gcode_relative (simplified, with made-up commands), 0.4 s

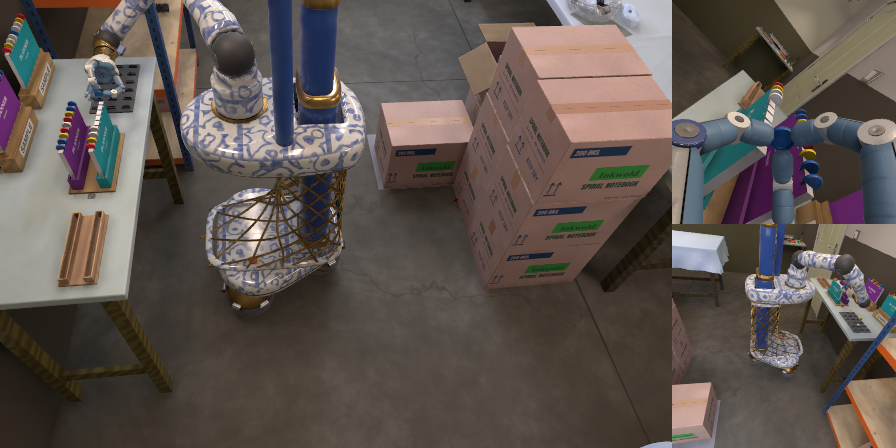R 445 -31 934, -4 100 0, 94 4 34, 18, tips 0 -18 132, 14 7 132, -15 7 132. Base. Camera -21 1178 1915, -12 -58 -80, -99 12 6

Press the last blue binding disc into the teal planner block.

G91 G1 X0.4 Y13.0 Z-9.2 A0.0 B0.0 C0.0 S13.7
M100 (index) 0.7 2.6 1.9
